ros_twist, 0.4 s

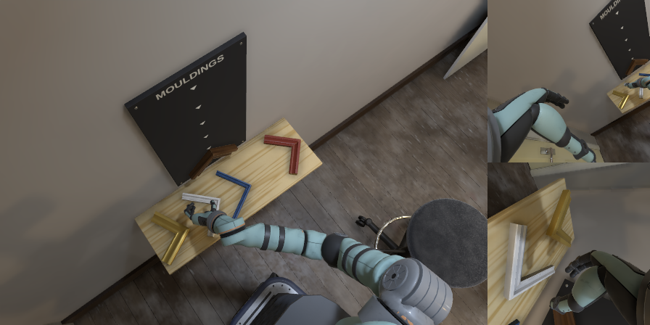R 534 -128 93, 53 -52 -67, 59 80 -15, 49, tips 13 9 104, 17 71 106, 3 70 105. L 283 195 638, 0 0 -100, -100 0 0, 81, tips 13 10 103, 18 -89 104, 3 -89 105. Base. Camera 267 -30 1235, 22 -24 -95, -75 -66 0

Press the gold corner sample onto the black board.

right_twist: {linear: {x: -0.002, y: 0.107, z: -0.024}, angular: {x: 0.52, y: 0.24, z: -0.47}}
right_gripper: {position: 0.049}
right_thumb: {thumb_x: 0.000, thumb_y: 0.000, thumb_z: 0.000}
right_index: {index_x: 0.000, index_y: 0.000, index_z: 0.000}
right_middle: {middle_x: 0.000, middle_y: 0.000, middle_z: 0.000}
left_twist: {linear: {x: 0.000, y: 0.000, z: 0.000}, angular: {x: 0.00, y: 0.00, z: 0.00}}
left_gripper: {position: 0.081}
left_thumb: {thumb_x: 0.000, thumb_y: 0.000, thumb_z: 0.000}
left_index: {index_x: 0.000, index_y: 0.000, index_z: 0.000}
left_middle: {middle_x: 0.000, middle_y: 0.000, middle_z: 0.000}
cmd_vel: {linear: {x: 0.000, y: 0.000}, angular: {z: 0.000}}
